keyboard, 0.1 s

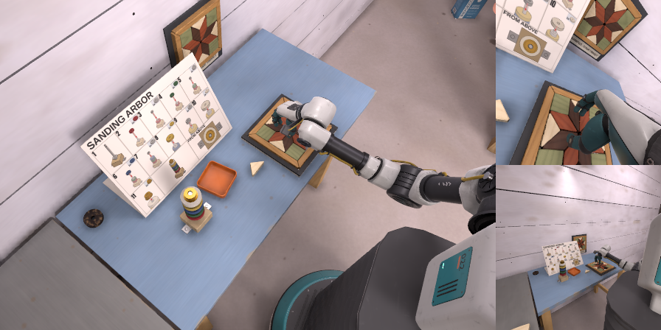R 146 986 677, 0 100 1, -57 -1 82, 43, tips 15 18 124, 24 76 125, 6 76 125, -10 40 66, -21 39 60. Base. Camera 1051, 2 88 48, 100 -3 0

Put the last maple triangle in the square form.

> a16 s19 q3 x1
